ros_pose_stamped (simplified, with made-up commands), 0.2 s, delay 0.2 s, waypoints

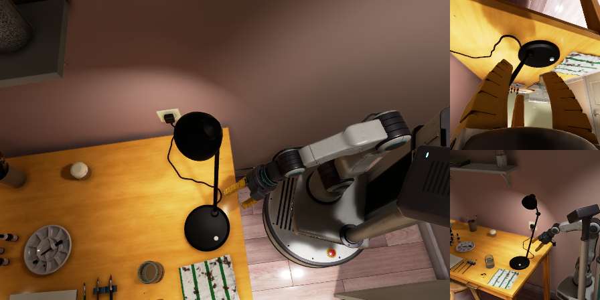R 386 170 899, 59 31 -74, -68 68 -26, 62. Camera 304 413 1910, 14 -36 -92, -97 -23 -6
pose: {position: {x: 0.3861, y: 0.1704, z: 0.8985}, orientation: {x: -0.400, y: 0.844, z: 0.013, w: 0.358}}
gripper: {position: 0.0624}

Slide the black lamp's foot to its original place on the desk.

finished: true
